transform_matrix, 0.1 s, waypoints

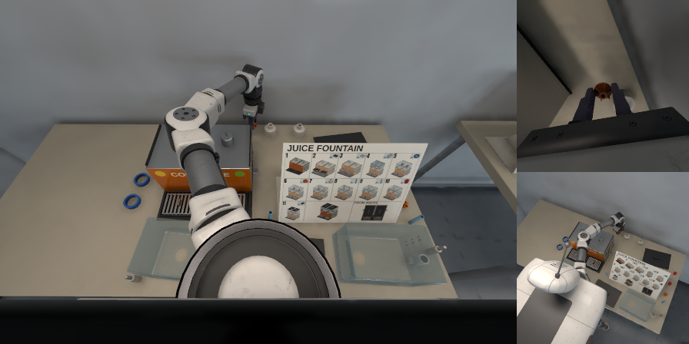R 891 23 80, 1 1 -100, 96 -26 1, 31. Base. Head 0 58. Camera 239 0 726, 53 0 -85, 0 -100 0
matrix: 0.265 0.964 0.009 0.891 0.964 -0.265 0.006 0.023 0.008 0.007 -1.000 0.080; gripper: 0.031
base: 0.000 0.000 0.000
head: 0.000 1.011

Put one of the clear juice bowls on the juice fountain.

matrix: 0.265 0.964 0.005 0.885 0.964 -0.265 0.004 0.062 0.005 0.003 -1.000 0.168; gripper: 0.000
base: 0.001 0.000 0.000
head: 0.008 0.995
